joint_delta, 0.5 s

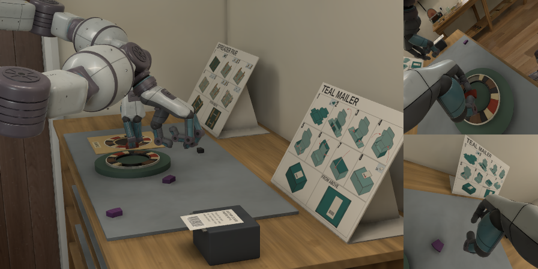R joints 80 36 -80 103 36 -91 89, 732 -105 1012, 1 0 -100, 91 -41 1, 14, tips 24 34 133, 26 82 136, 9 54 93. L joints 89 48 -96 101 100 -52 -42, 619 126 961, 0 11 -99, -5 99 11, 7, tips 24 -37 134, 27 -74 136, 9 -55 82. Torso joints 554. Base. Camera 610 -1756 1506, 11 96 -27, 99 -12 -2

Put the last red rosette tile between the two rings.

R499500500500500500501500t500500500i500500500m499501500 L484413496463542437330493t500496499i500504498m500500501
